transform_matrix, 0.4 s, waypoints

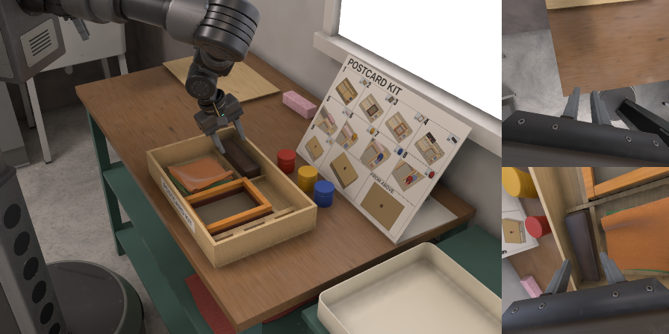R 212 -556 86, 23 -24 -94, -67 66 -33, 54. L 497 15 206, 11 -24 -97, -90 -43 0, 20. Base. Camera -880 -931 842, 78 23 -59, 28 -96 0
right matrix: -0.702 -0.675 0.227 0.212 -0.712 0.659 -0.242 -0.556 0.013 -0.332 -0.943 0.086; gripper: 0.054
left matrix: 0.415 -0.903 0.108 0.497 -0.872 -0.429 -0.235 0.015 0.259 0.003 -0.966 0.206; gripper: 0.020
base: 0.000 0.000 0.000

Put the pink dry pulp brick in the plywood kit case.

right matrix: -0.691 -0.687 0.224 0.279 -0.723 0.651 -0.233 -0.565 0.014 -0.323 -0.946 0.116; gripper: 0.058
left matrix: 0.415 -0.903 0.108 0.497 -0.872 -0.429 -0.236 0.015 0.259 0.004 -0.966 0.206
base: 0.000 0.000 0.001
